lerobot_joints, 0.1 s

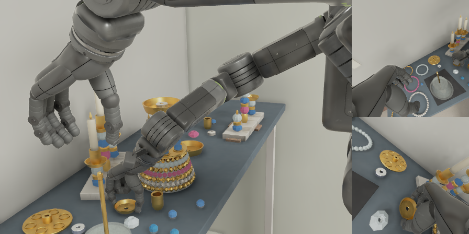R joints 63 -5 -93 67 27 -75 89, 498 115 16, 0 0 -100, 100 -8 0, 32, tips 15 15 124, 15 79 125, 6 44 68, -10 40 60, -21 40 54. L joints 48 117 -42 120 113 -50 13, 328 435 336, 0 -20 -98, -100 0 0, 47, tips 15 -16 124, 21 -78 126, 4 -78 125, -12 -78 122, -27 -80 109. Torso joints 365. Base. Camera 13 841 518, 40 -86 -32, -91 -41 -5
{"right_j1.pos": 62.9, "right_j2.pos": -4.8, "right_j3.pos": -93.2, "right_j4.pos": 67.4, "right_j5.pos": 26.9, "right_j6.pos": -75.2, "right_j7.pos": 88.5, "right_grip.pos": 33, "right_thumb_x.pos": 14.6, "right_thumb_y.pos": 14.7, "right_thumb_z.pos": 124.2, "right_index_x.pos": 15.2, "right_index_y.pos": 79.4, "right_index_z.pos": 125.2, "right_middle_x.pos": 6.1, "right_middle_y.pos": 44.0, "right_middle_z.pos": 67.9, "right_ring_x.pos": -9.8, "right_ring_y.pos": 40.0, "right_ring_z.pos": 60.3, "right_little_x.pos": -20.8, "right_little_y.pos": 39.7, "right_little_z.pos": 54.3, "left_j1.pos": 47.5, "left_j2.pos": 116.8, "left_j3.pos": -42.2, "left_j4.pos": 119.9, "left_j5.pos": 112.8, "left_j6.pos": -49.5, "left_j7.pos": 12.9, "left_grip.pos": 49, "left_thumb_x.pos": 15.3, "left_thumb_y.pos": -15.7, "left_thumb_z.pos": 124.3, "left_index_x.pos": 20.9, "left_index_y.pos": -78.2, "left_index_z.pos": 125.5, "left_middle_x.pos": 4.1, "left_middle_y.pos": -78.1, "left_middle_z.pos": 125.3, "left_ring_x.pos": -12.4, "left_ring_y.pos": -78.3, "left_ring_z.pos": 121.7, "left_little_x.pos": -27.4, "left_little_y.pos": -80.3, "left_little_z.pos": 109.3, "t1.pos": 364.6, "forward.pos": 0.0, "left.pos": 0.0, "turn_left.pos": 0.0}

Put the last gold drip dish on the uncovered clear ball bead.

{"right_j1.pos": 64.4, "right_j2.pos": -3.9, "right_j3.pos": -91.8, "right_j4.pos": 70.4, "right_j5.pos": 27.9, "right_j6.pos": -77.8, "right_j7.pos": 87.9, "right_grip.pos": 18, "right_thumb_x.pos": 15.6, "right_thumb_y.pos": 24.7, "right_thumb_z.pos": 123.2, "right_index_x.pos": 16.2, "right_index_y.pos": 70.4, "right_index_z.pos": 124.2, "right_middle_x.pos": 6.1, "right_middle_y.pos": 44.0, "right_middle_z.pos": 65.8, "right_ring_x.pos": -9.8, "right_ring_y.pos": 41.1, "right_ring_z.pos": 58.1, "right_little_x.pos": -20.6, "right_little_y.pos": 39.7, "right_little_z.pos": 52.8, "left_j1.pos": 47.5, "left_j2.pos": 116.8, "left_j3.pos": -42.2, "left_j4.pos": 119.9, "left_j5.pos": 112.8, "left_j6.pos": -49.5, "left_j7.pos": 13.0, "left_grip.pos": 50, "left_thumb_x.pos": 15.4, "left_thumb_y.pos": -15.5, "left_thumb_z.pos": 124.3, "left_index_x.pos": 20.9, "left_index_y.pos": -78.4, "left_index_z.pos": 125.6, "left_middle_x.pos": 4.1, "left_middle_y.pos": -78.2, "left_middle_z.pos": 125.3, "left_ring_x.pos": -12.4, "left_ring_y.pos": -78.1, "left_ring_z.pos": 121.7, "left_little_x.pos": -27.4, "left_little_y.pos": -80.1, "left_little_z.pos": 109.3, "t1.pos": 364.6, "forward.pos": 0.0, "left.pos": 0.0, "turn_left.pos": 0.0}
